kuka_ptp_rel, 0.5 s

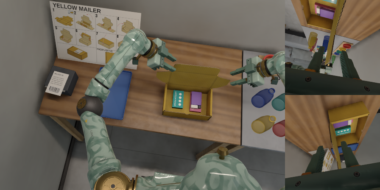R joints 77 32 -61 64 132 -100 -35, 598 -157 201, -3 62 -79, -100 -4 1, 38. L joints 76 32 -53 72 132 -95 -26, 592 114 259, 2 -74 -67, 100 4 -1, 37. Torso joints 319. Base. Camera 87 168 1179, 36 5 -93, 15 -99 1

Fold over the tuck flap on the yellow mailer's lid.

R: PTP_REL {A1 -2.55, A2 -1.73, A3 -0.30, A4 0.57, A5 -3.79, A6 3.70, A7 -0.78}
R: GRIP(34.4)
L: PTP_REL {A1 -1.42, A2 -2.38, A3 -0.46, A4 -0.55, A5 -2.86, A6 2.41, A7 -0.77}
L: GRIP(33.6)
